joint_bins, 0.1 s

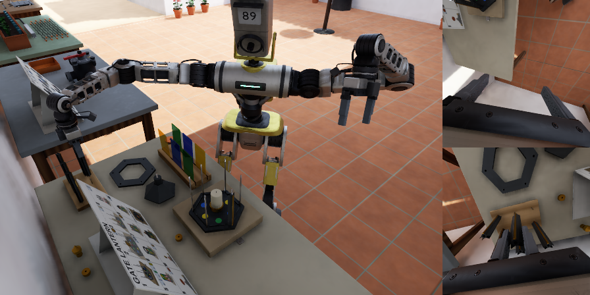R joints 116 74 -120 60 -81 89 -155, 417 -599 192, 0 0 -100, 65 76 0, 25. L joints 154 78 -110 118 -72 104 -94, 347 340 403, 39 0 -92, -65 71 -28, 110. Torso joints 356. Base. Camera 1136 116 873, -77 -18 -62, -21 98 -1

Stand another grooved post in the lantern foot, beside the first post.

131 125 131 140 128 134 163 0 128 128 128 128 128 128 128 255 128 128 128 128
